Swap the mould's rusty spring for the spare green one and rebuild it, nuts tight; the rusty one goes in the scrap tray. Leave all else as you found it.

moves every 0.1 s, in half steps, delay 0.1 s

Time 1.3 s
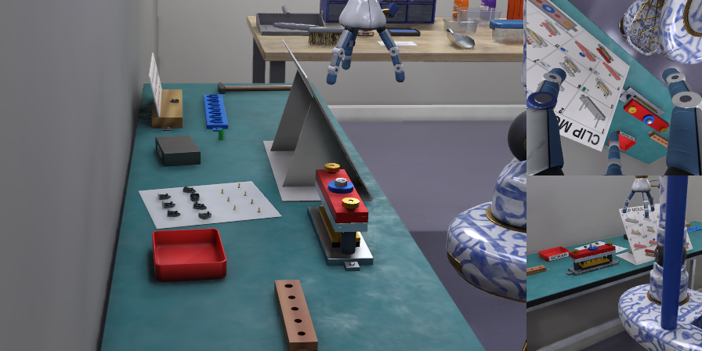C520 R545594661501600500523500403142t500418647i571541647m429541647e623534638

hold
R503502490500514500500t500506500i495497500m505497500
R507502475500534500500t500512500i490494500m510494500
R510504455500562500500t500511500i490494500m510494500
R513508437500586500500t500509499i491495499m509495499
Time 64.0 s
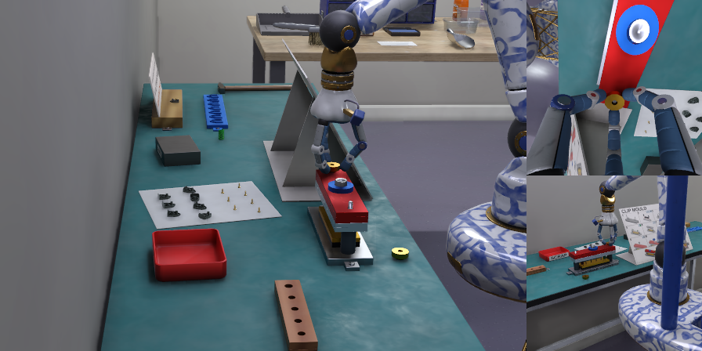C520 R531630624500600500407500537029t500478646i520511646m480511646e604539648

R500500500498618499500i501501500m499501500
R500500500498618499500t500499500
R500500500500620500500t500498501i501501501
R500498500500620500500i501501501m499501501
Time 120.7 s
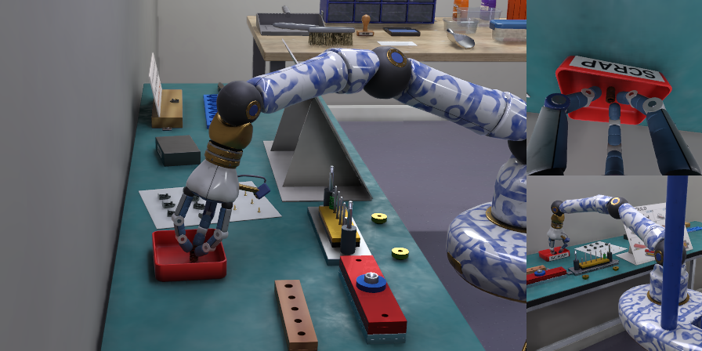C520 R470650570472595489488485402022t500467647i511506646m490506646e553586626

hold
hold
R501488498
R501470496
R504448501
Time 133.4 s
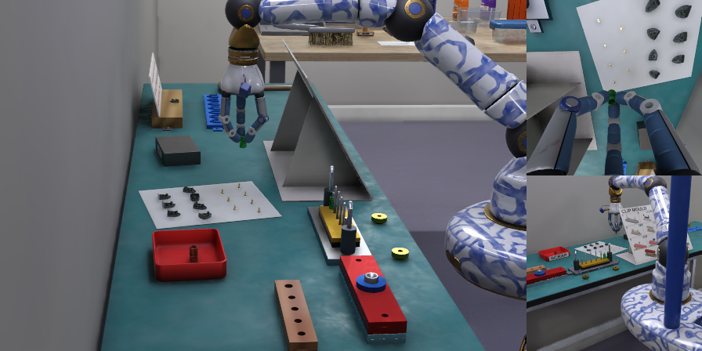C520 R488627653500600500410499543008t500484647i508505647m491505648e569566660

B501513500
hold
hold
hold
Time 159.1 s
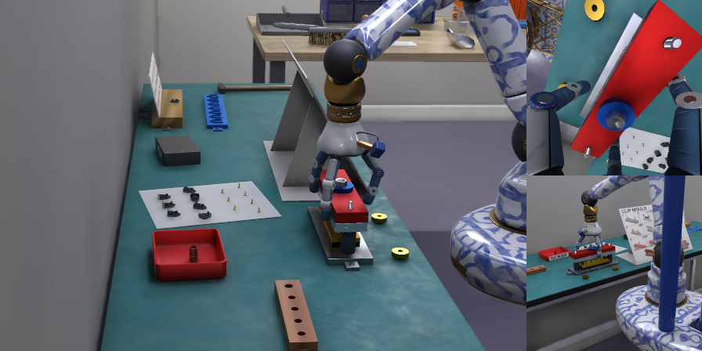C520 R534639601504600500401504490119t500453647i567540646m433539647e593544645

R500470500m499498500
R502452501m499499500
R502442499m500501500
R501450498
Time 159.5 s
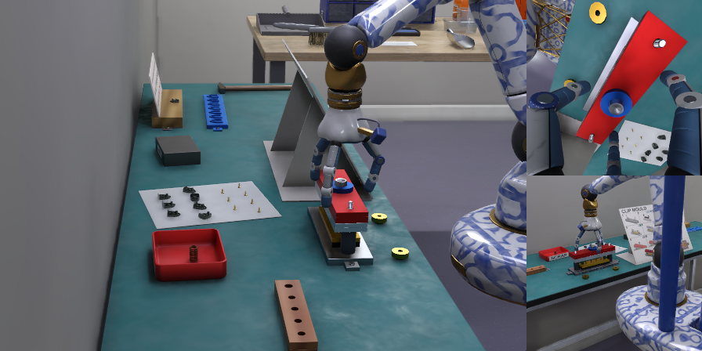C520 R534630601504600500401504490119t500453647i567540646m432538647e597542643

R500466500i501499500
R500482500
hold
hold
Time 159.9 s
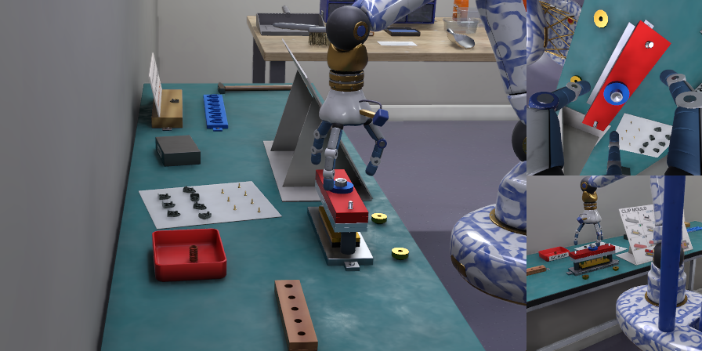C520 R534625601504600500401504490120t500453647i568539646m432539647e599541643

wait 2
Rt500498500i490495500m508495500
Rt500517500i480488503m518490503
Rt500517500i470483504m530483504
Ri470483500m530483501
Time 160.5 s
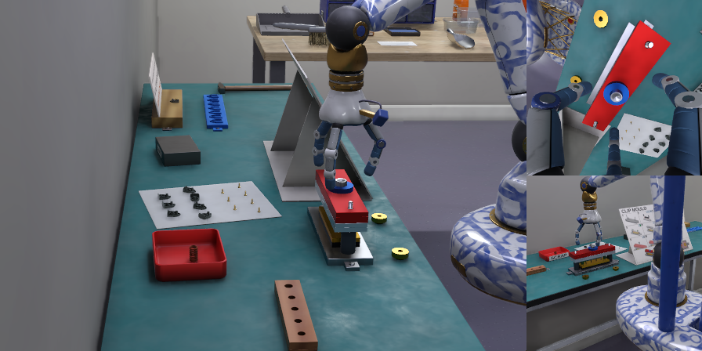C520 R534625601504600500401504490086t500465647i550529649m448530649e599541643

Ri476486498m525485498
Ri486492497m515491497
hold
Rm503498499
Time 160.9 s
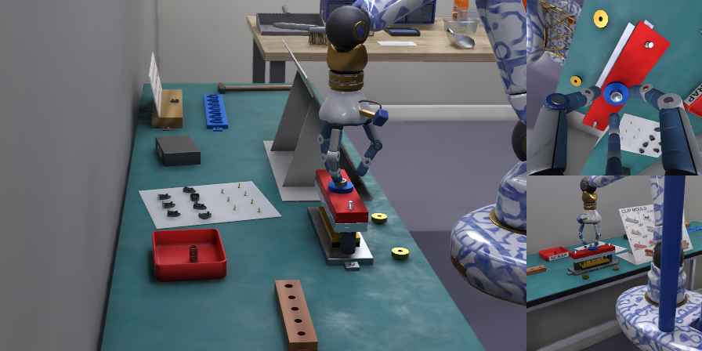C520 R534625601504600500401504490045t500470647i527515647m473515647e599541643

hold
hold
R511498511500498500500t500501500i499499500m501500500
R525498523500496500500
R543496539500494500500
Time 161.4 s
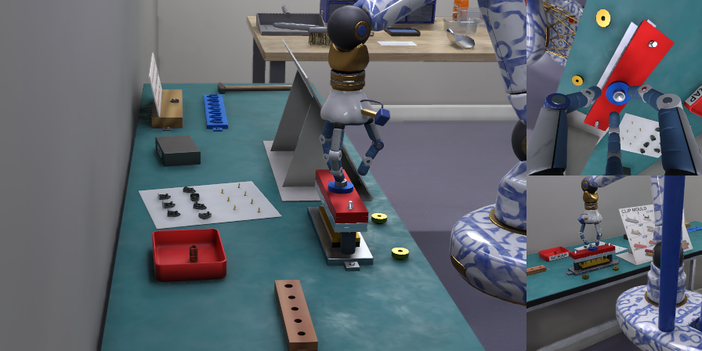C520 R538625605503600500401503488043t500471647i526515647m474515647e603539642

R558496551499490502500
R570500561499488502500
R569514558502490501500
R552544545502490501500
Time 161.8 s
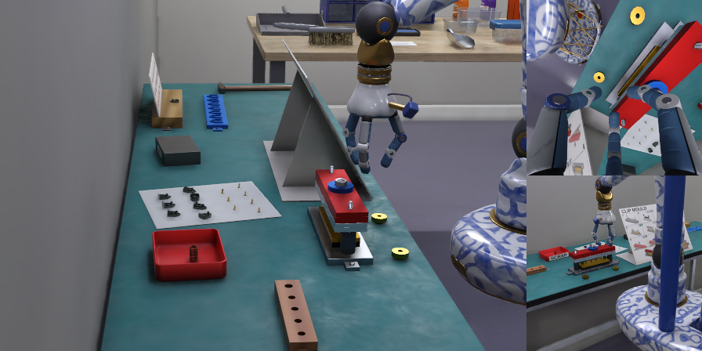C520 R551626616502600500402502481043t500471647i526515647m474515647e625534628

R533572530499488502500
R516584517499490502500
R505578505502494501500
R500558500502496501500
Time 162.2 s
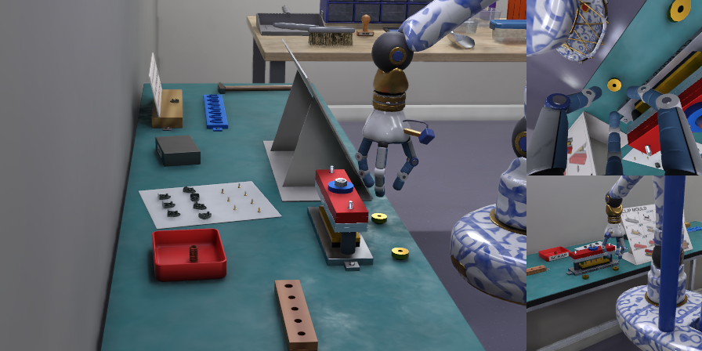C520 R555644620501600500403501474043t500471647i526515647m474515647e621534632

R499540498e465506544
R501518498e482504526
hold
hold
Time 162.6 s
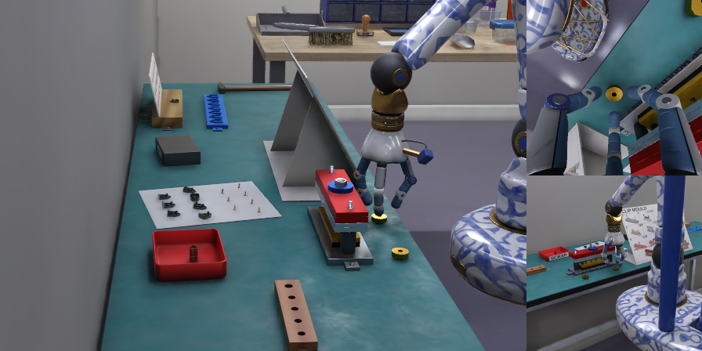C520 R555648619500600500404500474043t500471647i526515647m474515647e617535639

R498514501i499500500m501499500
R497528503498500501500t500505499i493496498m507496498
R498532501t500502500i498499500m502499500
R500526500t500507498i492496497m508495497
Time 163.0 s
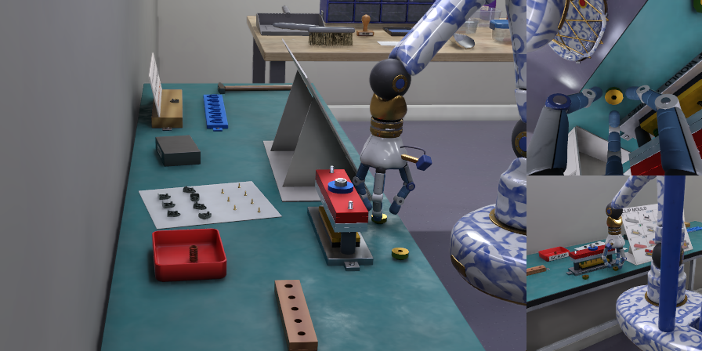C520 R555652620500600499404500474035t500474646i522513646m478513646e612536643

R500516500t500499501i502501501m498501501
hold
Rt500497501m496502501
hold
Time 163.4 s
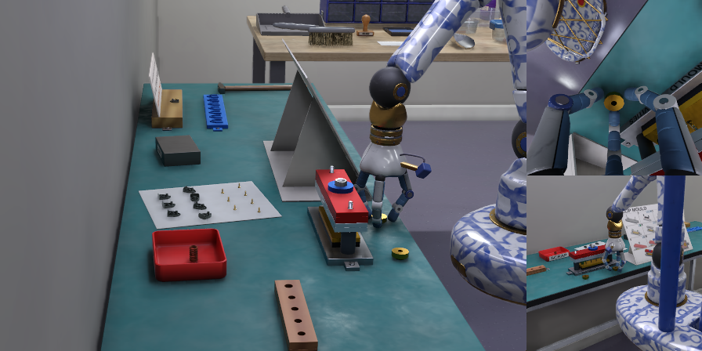C520 R555654620500600499404500474038t500473647i523513647m477514647e611537644

Rt500504500i497499500m503498500
Rt500506500i495497500m504498500
Rm504498500
Rt500505500i495497500m505497500
Rt500503499i496498499m504498499
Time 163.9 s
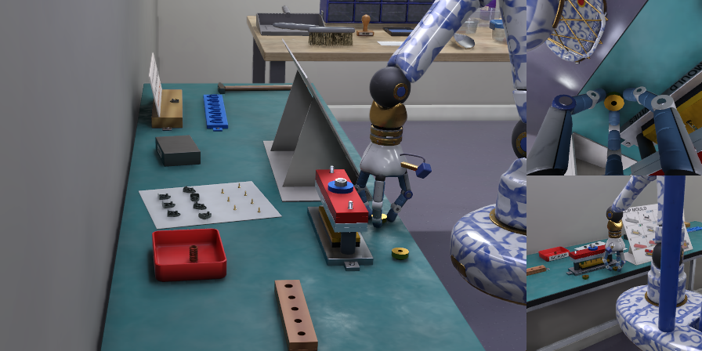C520 R555654620500600499404500474028t500478647i519511647m480512647e611537644

Rt500507497i491495496m509495496
Rt500512494i486492492m514492492
Rt500513494i485491491m515491491
R500496500i486491492m515491492
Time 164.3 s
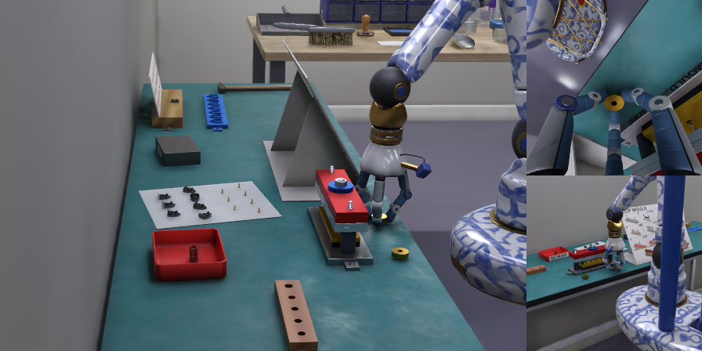C520 R555654620500600499404500474023t500481646i516510646m483511646e611537644

R500482500m514491493
R500464500500498500500t500510495i489493494m511492494
R499442502500484500500t500508497i491494496m509494496
R499426502500466500500
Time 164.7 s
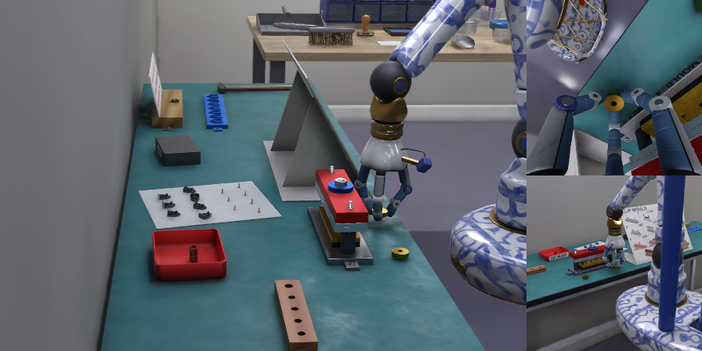C520 R555647620499600499405499469023t500480646i516510646m483510646e618535638

R500420500501432498500t500510496i490493495m511493495
R496422499502402499500t500511495i488492494m513492494
R482428503500390500500t500513494i487491492m514491492
R467434507500386500500
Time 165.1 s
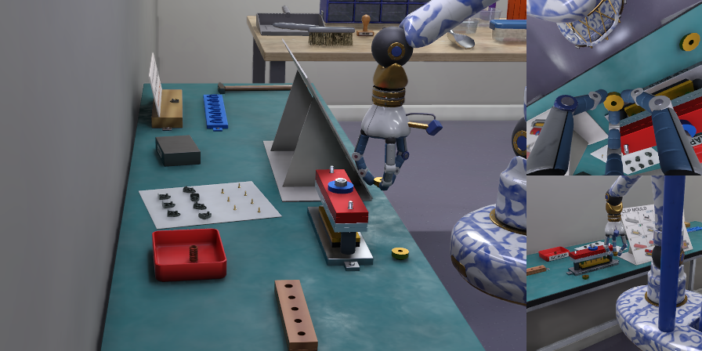C520 R554632620499600500434500425023t500480646i516510646m483510646e628534624

R447456512500388500500
R432476512502386501500i487491493m513491493
R423492514502388501500e415518603
R426500513502394501500
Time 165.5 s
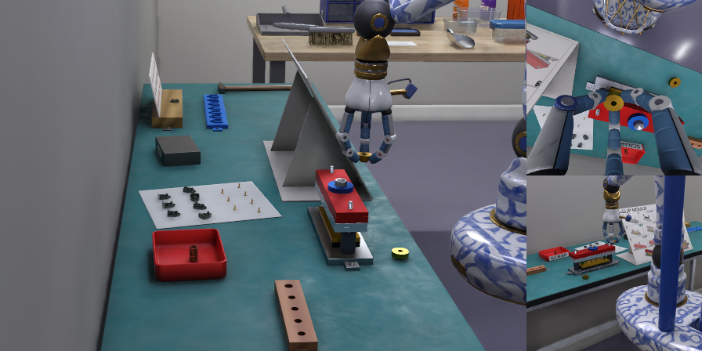C520 R542624622500600500513500401023t500480646i516509645m483510645e615536641

R445508512499420502500
R467514505499448502500
R485510502499474502500
hold
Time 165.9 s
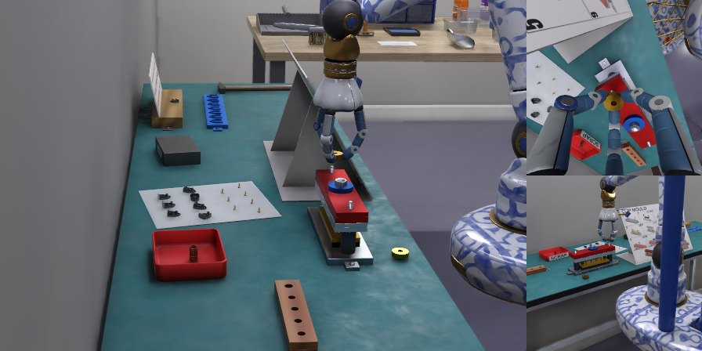C520 R531626625500600499562499421023t500480646i516509645m483510645e605540651

hold
hold
hold
R500500500502496501500
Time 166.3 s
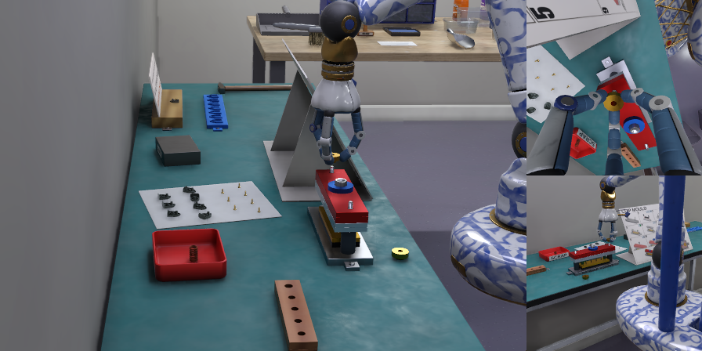C520 R531626624500600499562499421023t500480646i516509645m483510645e605540651

R500502500502492501500
R501506498500488500500
R500508500500486500500
R500510500500488500500
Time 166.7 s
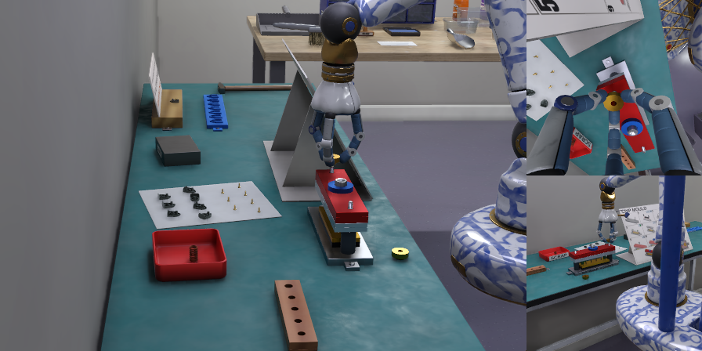C520 R531628624500600500569500428023t500480646i516509645m483510645e604540651

R502510501500488500500i488490493
R502510501500490500500
R500510500
R500510500t500512494i490492494m511491494
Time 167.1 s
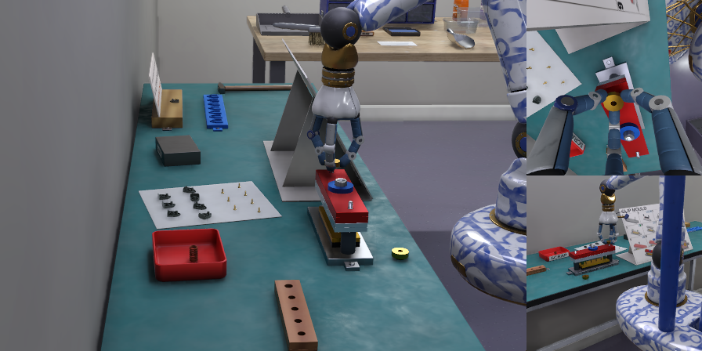C520 R531630624500600500573500432023t500480646i517509645m483510645e603541652

Rt500509496i493493496m508493496
R500500500t500510495i491492495m510492495
Rt500512495i489492495m511491494
R499500502
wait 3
R499500502500514500500i489491493m512490493
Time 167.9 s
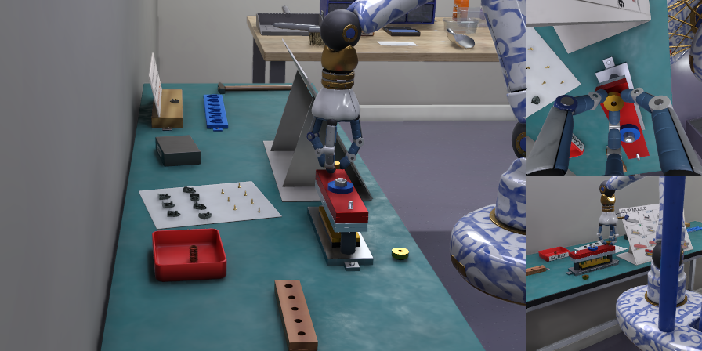C520 R531630624500600500573500431023t500480646i517509646m483510646e603541652

R499500502500536500500t500513494i488490493m513490493
R499500502500570500500
R499500502498602499500
R499500502498618499500
